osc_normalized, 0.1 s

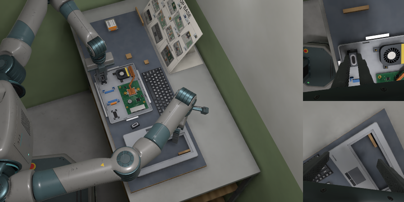R 746 51 971, 0 0 -100, -45 -89 0, 128. L 416 396 880, 0 0 -100, 97 23 0, 19. Base. Camera 525 -632 2510, 6 47 -88, 99 -11 1

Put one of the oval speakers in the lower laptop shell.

[0.000, 0.000, 0.000, 0.000, 0.000, 0.000, -1.00, 0.003, -0.002, 0.000, -0.002, 0.003, 0.014, 0.47, 0.000, 0.000, 0.000]
